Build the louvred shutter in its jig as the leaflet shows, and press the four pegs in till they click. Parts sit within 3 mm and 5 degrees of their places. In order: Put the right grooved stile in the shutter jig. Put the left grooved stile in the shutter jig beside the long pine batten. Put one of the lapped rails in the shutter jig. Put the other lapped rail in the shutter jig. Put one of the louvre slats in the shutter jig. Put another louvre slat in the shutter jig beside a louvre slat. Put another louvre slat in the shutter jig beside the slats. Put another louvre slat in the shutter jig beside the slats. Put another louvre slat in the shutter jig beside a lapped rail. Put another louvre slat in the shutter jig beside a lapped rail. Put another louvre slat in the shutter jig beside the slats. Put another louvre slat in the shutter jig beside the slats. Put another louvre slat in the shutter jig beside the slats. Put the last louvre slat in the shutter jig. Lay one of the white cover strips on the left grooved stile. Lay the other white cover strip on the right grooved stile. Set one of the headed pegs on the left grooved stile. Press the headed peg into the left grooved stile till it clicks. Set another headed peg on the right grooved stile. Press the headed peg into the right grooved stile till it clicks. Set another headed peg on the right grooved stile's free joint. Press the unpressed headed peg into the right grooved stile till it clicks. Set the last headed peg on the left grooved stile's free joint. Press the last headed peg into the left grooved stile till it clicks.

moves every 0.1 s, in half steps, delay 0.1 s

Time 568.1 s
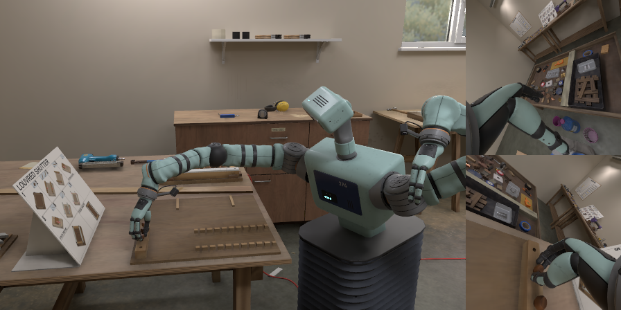C516 R429648530500600500454500411015t513526605i520554605m506554605e485604608 L607586463500600500556500583080t513510603i518411604m503410605e688570498

Rt499506500i500496501m500495500
Rt500501499i500495500m500500499
R501498502t500507498i499498499m500497498
Rt501514495i499496498m499493497
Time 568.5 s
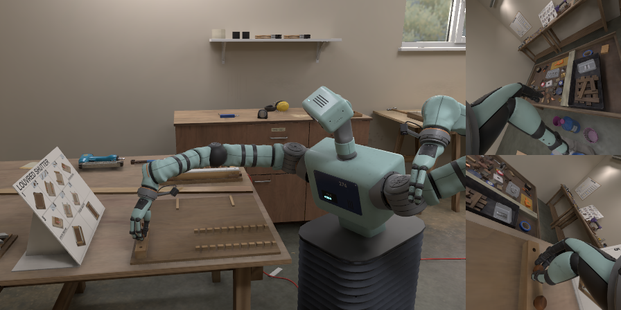C516 R429648530500600500454500411010t513528606i520551606m506552606e485604608 L608586463500600500556500583080t513510603i518411604m503410605e688570498

Rt502517494i499495498m499492497
hold
R502490501t501515495i499494498
R502478501m500492497
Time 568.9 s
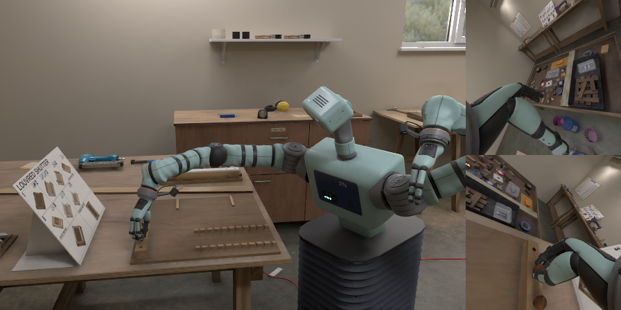C516 R428648531500600500454500411008t513530605i520551605m505551605e485604608 L607586463500600500556500583080t513510603i518411604m503410605e688570498

R502464501
R502454501
R505444503
R510438506e505468496
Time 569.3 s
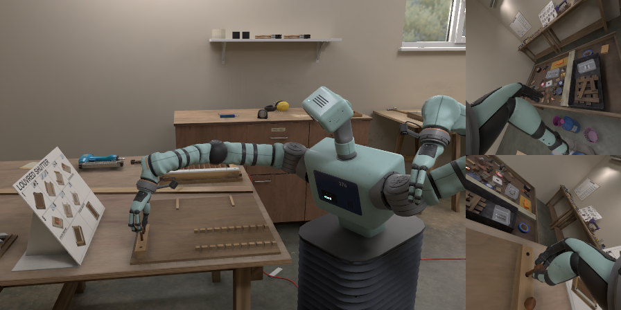C516 R428640530500600500454500411008t513531605i520551605m505551606e485601608 L607586463500600500556500583080t513510603i518411604m503410605e688570498

R510440506
R508454506t501515494i498493497
R507472504
Rt501516494i498492497m500491496
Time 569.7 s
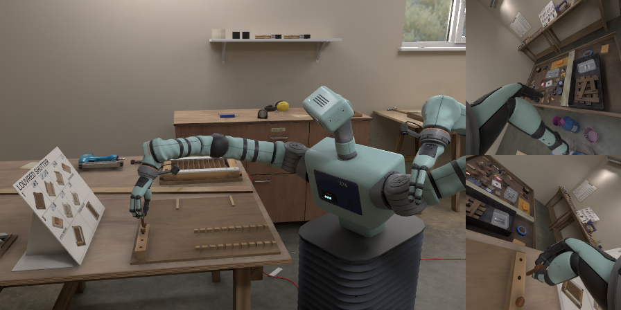C516 R430629531500600500454500411008t513531605i520551605m505551606e486595608 L608586463500600500556500583080t513510603i518411604m503410605e688570498

hold
hold
Rt501517494
B498497501
Rt501518493i499491497 B492486502
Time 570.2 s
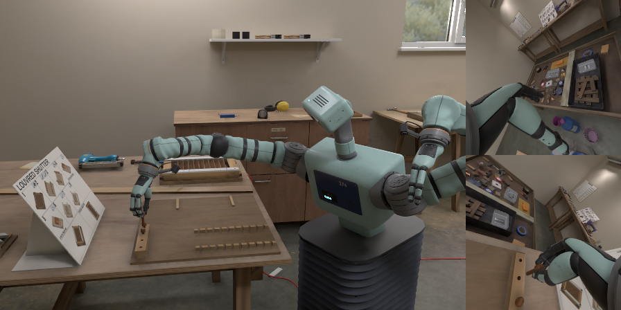C516 R430629531500600500454500411008t513531605i520551605m505551606e486595609 L608586463500600501556500583080t513510603i518411604m503410605e688570498

Rm499490496 B484473503
Ri498491497 B478463504
B475457505
Rt501519493i498490497 B475457505
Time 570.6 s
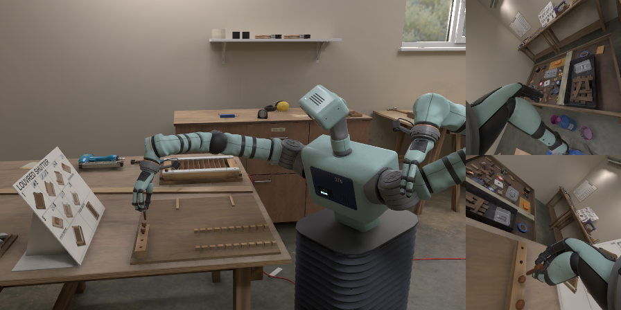C516 R429629544500600500455500411007t513531605i520551605m504550605e484594620 L607586478500600500555500584080t513510603i518411604m503410605e688570512

B479463504
B486474503
B493488502
hold
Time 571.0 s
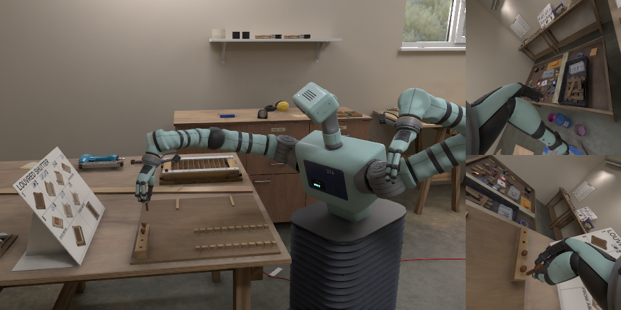C516 R427629559501600499456500410007t513531605i521551605m504550606e482595636 L606585495500600500554500584080t513510603i518411604m503410605e687570530

hold
hold
hold
hold
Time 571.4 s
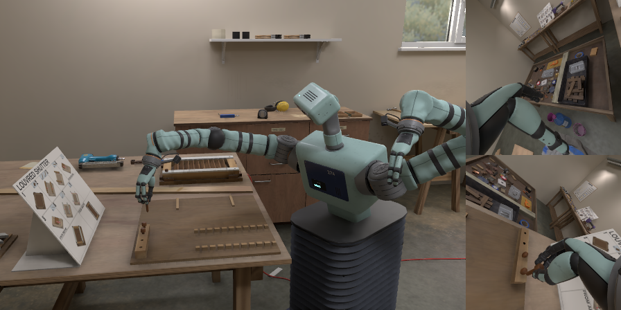C516 R428629557500600500456500410007t513531605i521551605m504550606e482595636 L607586493500600501554500584080t513510603i518411604m503410605e687570531

R501496504
hold
hold
hold
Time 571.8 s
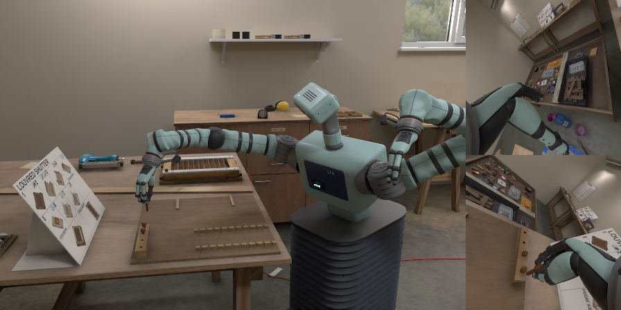C516 R428629558500600500456500410007t513531605i521551605m504550606e482595637 L607586494500600500554500584080t513510603i518411604m503410605e687570531

R502496520500504500500
R500496544500512500500
R498496575500522500500t500518492i497490495m501490495
R496496605500528500500
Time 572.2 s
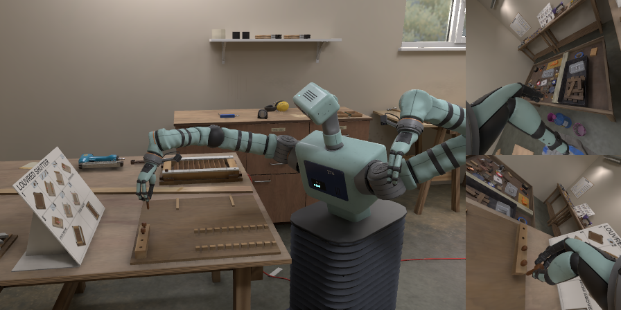C516 R428629562500600500452500412007t513531605i521551605m504550606e482594642 L607586494500600501554500584080t513510603i518411604m503410605e687570531

R495498624500534500500
R495496632499538498500
R494496635499538498500i498491497m499491496
R494498635501538498500
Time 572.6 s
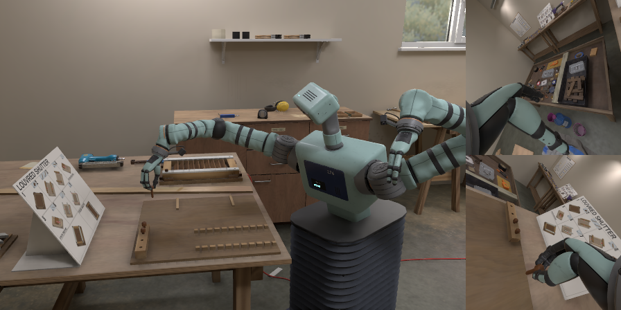C516 R426629592500600499429499430007t512530605i520550604m506550605e485591665 L607586494500600500554500584080t513510603i518411604m503410605e687570531

R494498635501538498500
R494496635502538499500
R494496635502538499500
R494496637500538500500
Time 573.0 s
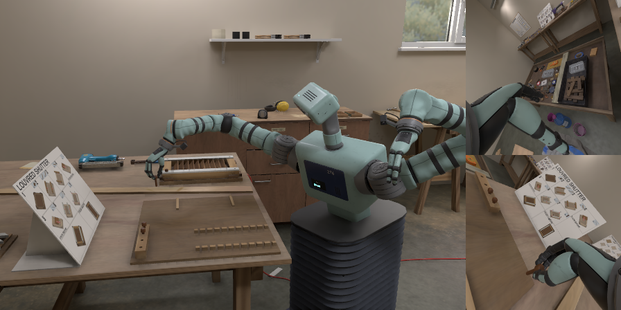C516 R424629621500600500412500453007t512530604i520550605m505550605e494589685 L607586494500600501554500584080t513510603i518411604m503410605e687570531

R494496635500538500500
R494496635502538499500t502519493
R494498635501540498500
R495496632502540499500
